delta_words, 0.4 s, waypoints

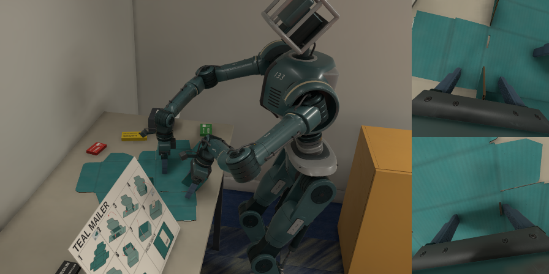R -141 972 1488, -1 100 0, -8 0 100, 100. L -38 963 1313, -41 91 -2, -7 -1 100, 84. Base. Camera 986, 1 49 87, 100 -3 0

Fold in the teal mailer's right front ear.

R right 3 down 14 away 1 tipaway 1 open 1 L left 14 down 3 near 2 tipaway 0 open 12 B500500500
